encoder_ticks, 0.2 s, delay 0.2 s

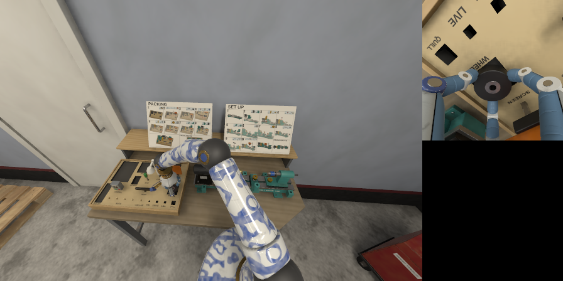R joints -31 56 28 83 -32 48 49, 425 409 61, 2 1 -100, 94 35 2, 50, tips 0 -32 146, 28 16 146, -30 18 146. Torso joints 580. Base. Head 4 42. Camera 24 157 811, 74 5 -67, 7 -100 0
1700,2687,2367,2990,1681,2593,2606,50,0,-32,146,28,16,146,-30,18,146,580,0,0,2048,2093,2526

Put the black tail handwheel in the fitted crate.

1698,2690,2364,2992,1680,2587,2608,34,-1,-15,140,10,8,139,-8,3,136,580,0,0,2048,2092,2526
